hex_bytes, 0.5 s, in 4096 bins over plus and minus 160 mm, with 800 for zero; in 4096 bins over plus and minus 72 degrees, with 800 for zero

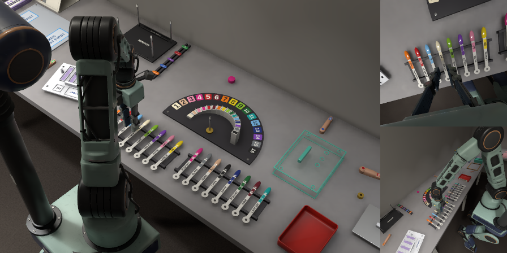R -186 1169 1019, 0 100 -1, 76 -1 -65, 23. Base. Camera 1238, 0 76 65, 100 0 0

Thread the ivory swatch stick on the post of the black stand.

7CC8188EF80A80C7F2D55800800800
